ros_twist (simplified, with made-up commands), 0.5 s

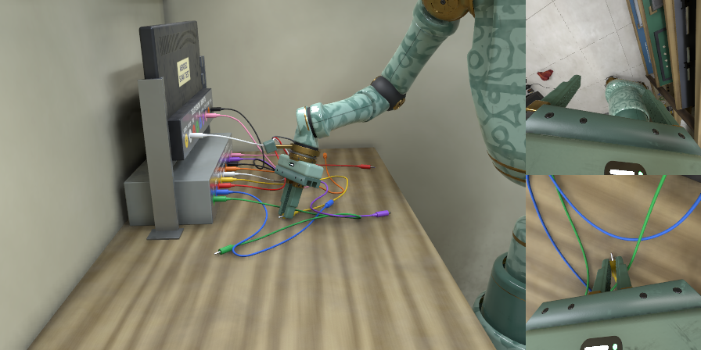R 329 -484 795, 36 -12 -93, -31 -95 1, 11. L 461 242 885, 0 0 -100, 0 -100 0, 110. Base. Camera 1176 180 1230, -72 -62 -31, -64 77 -5

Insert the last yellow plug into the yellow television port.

right_twist: {linear: {x: -0.004, y: 0.002, z: 0.002}, angular: {x: 0.00, y: 0.00, z: 0.00}}
right_gripper: {position: 0.026}
left_twist: {linear: {x: 0.000, y: 0.000, z: 0.000}, angular: {x: 0.00, y: 0.00, z: 0.00}}
left_gripper: {position: 0.110}
cmd_vel: {linear: {x: 0.000, y: 0.000}, angular: {z: 0.000}}
